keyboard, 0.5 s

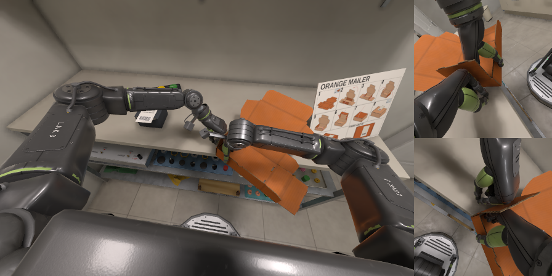R 79 514 272, -5 95 -31, 12 32 94, 50, tips 16 38 125, 17 104 124, 4 100 124, -13 105 122, -28 104 102. L 37 507 353, -4 100 -2, -98 -4 21, 0, tips 14 -39 123, 19 -50 125, 6 -44 68, -10 -41 61, -21 -40 55. Base. Head 8 54. Camera 1408, 0 81 59, 100 0 0

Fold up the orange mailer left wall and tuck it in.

R> x2 L> z26 thumb 0 23 1 index -4 -28 0 middle 0 0 6 ring 0 0 4 little -1 0 3
